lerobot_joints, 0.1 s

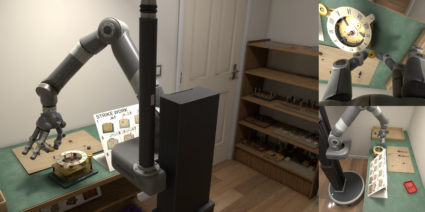R joints -7 33 27 108 -30 49 -71, 514 269 165, 0 5 -100, -21 98 5, 20, tips 0 -23 176, 30 110 169, 0 20 178, -30 113 167. Torso joints 850. Base. Camera -746 699 842, 71 -61 -35, -65 -76 3
{"j1.pos": -7.4, "j2.pos": 33.2, "j3.pos": 27.0, "j4.pos": 107.9, "j5.pos": -30.3, "j6.pos": 48.6, "j7.pos": -71.4, "grip.pos": 13, "thumb_x.pos": 0.0, "thumb_y.pos": -23.3, "thumb_z.pos": 175.8, "index_x.pos": 30.3, "index_y.pos": 109.9, "index_z.pos": 169.0, "middle_x.pos": 0.0, "middle_y.pos": 20.3, "middle_z.pos": 177.8, "ring_x.pos": -30.3, "ring_y.pos": 112.8, "ring_z.pos": 166.9, "t1.pos": 850.0, "forward.pos": 0.0, "left.pos": 0.0, "turn_left.pos": 0.0}

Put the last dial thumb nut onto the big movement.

{"j1.pos": -2.5, "j2.pos": 33.0, "j3.pos": 33.1, "j4.pos": 111.0, "j5.pos": -33.7, "j6.pos": 49.5, "j7.pos": -91.4, "grip.pos": 4, "thumb_x.pos": 0.0, "thumb_y.pos": -16.8, "thumb_z.pos": 173.0, "index_x.pos": 30.3, "index_y.pos": 112.2, "index_z.pos": 167.8, "middle_x.pos": 0.0, "middle_y.pos": 10.4, "middle_z.pos": 174.5, "ring_x.pos": -30.3, "ring_y.pos": 116.0, "ring_z.pos": 164.3, "t1.pos": 850.0, "forward.pos": 0.0, "left.pos": 0.0, "turn_left.pos": 0.0}
